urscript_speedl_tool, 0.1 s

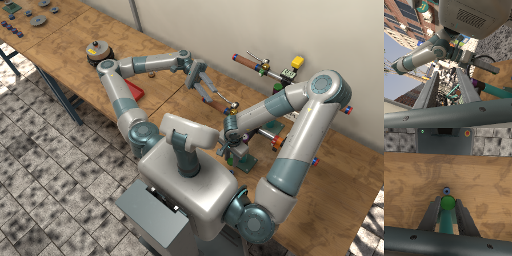R 63 1151 621, -2 100 2, -69 -3 72, 34. L -7 942 818, 46 -3 -89, -44 86 -25, 40. Base. Camera 1279, -8 82 57, 100 9 0

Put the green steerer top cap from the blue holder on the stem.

speedl(in_tool([-0.045, 0.011, -0.208, -0.05, -0.01, -0.68]), a=5) # right
rq_move(206) # right
speedl(in_tool([0.000, 0.000, 0.000, 0.00, 0.00, 0.00]), a=5) # left
rq_move(175) # left
set_base([0.000, 0.000, 0.00])
